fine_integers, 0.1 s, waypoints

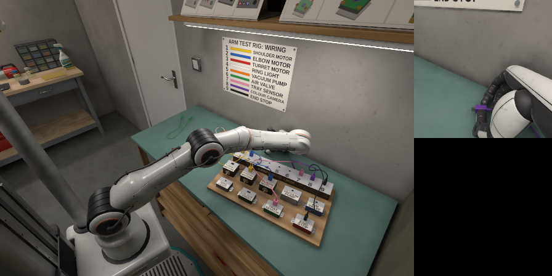R 838 77 -1, -20 50 -84, 91 42 3, 0, tips 25 50 155, 26 82 157, 9 61 105, -14 57 94, -30 55 84. Base. Camera 158 -499 731, 38 70 -60, 85 -52 -7
83790,7690,-80,-14128,-22370,-4470,0,2511,5048,15462,2602,8194,15718,875,6144,10513,-1368,5738,9393,-3028,5517,8449,0,0,0

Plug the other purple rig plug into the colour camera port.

83630,7667,384,-14224,-22353,-4473,0,2661,6827,14585,2903,6412,14710,875,6145,10014,-1368,5738,8993,-2932,5579,8031,-3,-29,-2
